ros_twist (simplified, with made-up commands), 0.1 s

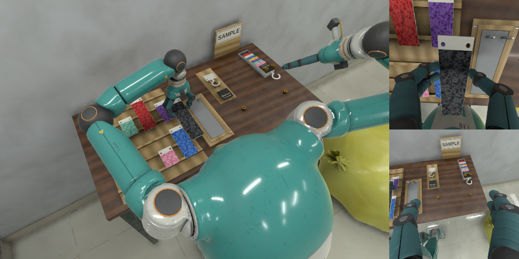R 219 -358 330, 66 -15 -73, -18 -98 4, 126, tips 0 -75 146, 12 74 147, -12 74 147. L 437 -2 98, -1 2 -100, -5 -100 -2, 52, tips 0 35 145, 12 -34 146, -12 -34 146. Base. Camera -96 240 811, 49 -28 -83, -53 -85 -3

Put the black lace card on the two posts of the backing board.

right_twist: {linear: {x: 0.000, y: 0.000, z: 0.000}, angular: {x: 0.00, y: 0.00, z: 0.00}}
right_gripper: {position: 0.126}
right_thumb: {thumb_x: 0.000, thumb_y: 0.000, thumb_z: 0.000}
right_index: {index_x: 0.000, index_y: 0.000, index_z: 0.000}
right_middle: {middle_x: 0.000, middle_y: 0.000, middle_z: 0.000}
left_twist: {linear: {x: 0.009, y: -0.065, z: -0.039}, angular: {x: -0.03, y: 0.04, z: -0.08}}
left_gripper: {position: 0.037}
left_thumb: {thumb_x: 0.000, thumb_y: 0.000, thumb_z: 0.000}
left_index: {index_x: 0.000, index_y: 0.000, index_z: 0.000}
left_middle: {middle_x: 0.000, middle_y: 0.000, middle_z: 0.000}
cmd_vel: {linear: {x: 0.000, y: 0.000}, angular: {z: 0.00}}
